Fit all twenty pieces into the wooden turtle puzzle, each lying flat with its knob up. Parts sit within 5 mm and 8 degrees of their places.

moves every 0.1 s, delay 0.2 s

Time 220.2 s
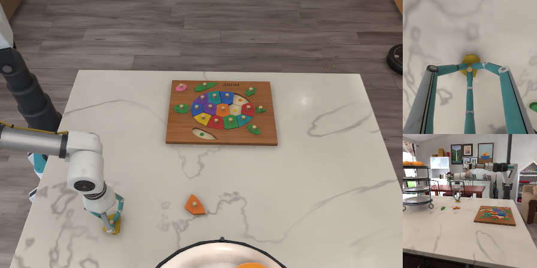C553 R433744355499600500598501479009t500489699i509506699m490506698e348636373

R498448501
R498448501m516490493
R498462501
R499478501t500513495i482489491m517490492
hold
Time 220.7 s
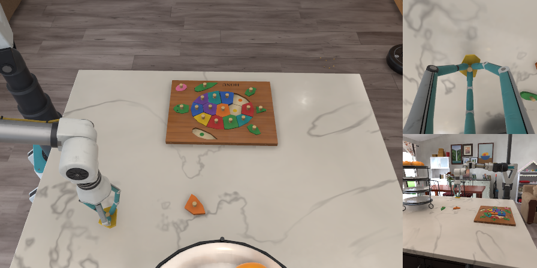C553 R433729355500600500598500479008t500490698i509506699m490506698e345634373

Rt500514495i481488491m518489492
Rt500515494i480487490m520488491
Rt500516494i478486490m521488491
Ri478486489m521488490
Rt500517494m522487490
Ri477486489
Rt500518493i477485488m523487489
B499498506
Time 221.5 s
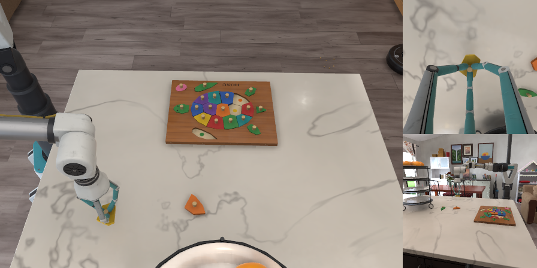C553 R433725355499600500598501479008t500490698i508505699m491505698e344633373

Rm522487489 B497494515
B494489526
B492485537
B490481548
Ri476485488m523486489 B489478557
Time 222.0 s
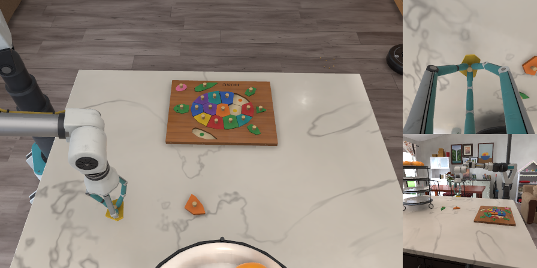C553 R441725359499600500599500484008t500490698i508505699m491505698e349633372

B488475564
B487473570
B486471576
B485469580
B484468581
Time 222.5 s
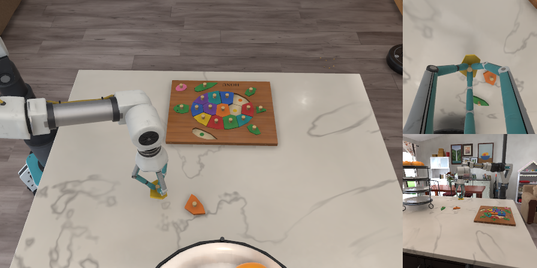C553 R472725378499600500600501507008t500490698i508505699m491505698e378633370

B485469581
B485469580
B486470577
B486472573
B487475566
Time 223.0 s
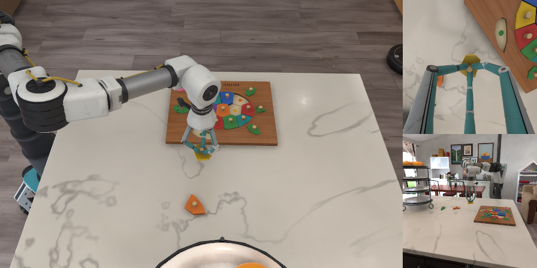C553 R503725413499600499593501536008t500490698i508505699m491505698e416633378

B488477559
B490480550
B492484541
B494489530
B496493519
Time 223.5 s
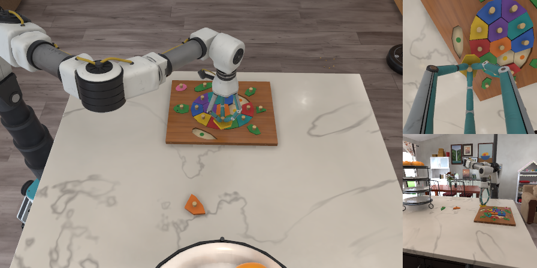C553 R520726444500600499583501556008t500490698i508505699m491505698e443633391

hold
hold
hold
R498499500501500500500
hold
